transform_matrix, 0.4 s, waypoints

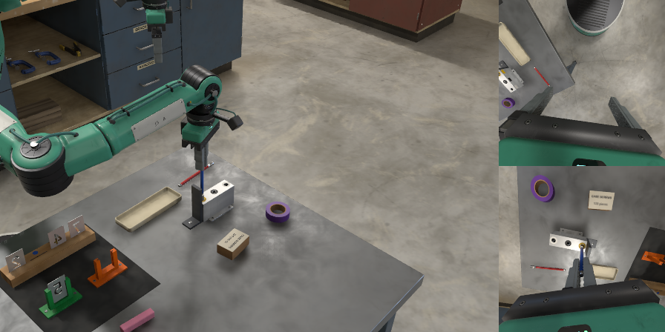R 656 -392 166, -1 -1 -100, -50 -86 1, 7. L 578 -23 296, 0 0 -100, 0 100 0, 110. Camera 535 -1533 983, 17 80 -58, 98 -18 4
right matrix: 0.864 -0.504 -0.006 0.656 -0.504 -0.864 -0.010 -0.392 0.000 0.012 -1.000 0.166; gripper: 0.007
left matrix: -1.000 0.000 -0.002 0.578 0.000 1.000 0.002 -0.023 0.002 0.002 -1.000 0.296; gripper: 0.110

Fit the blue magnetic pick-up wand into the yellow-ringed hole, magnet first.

right matrix: 0.864 -0.504 -0.004 0.656 -0.504 -0.864 -0.010 -0.392 0.001 0.011 -1.000 0.158; gripper: 0.000
left matrix: -1.000 0.000 -0.001 0.578 0.000 1.000 0.001 -0.023 0.001 0.001 -1.000 0.296
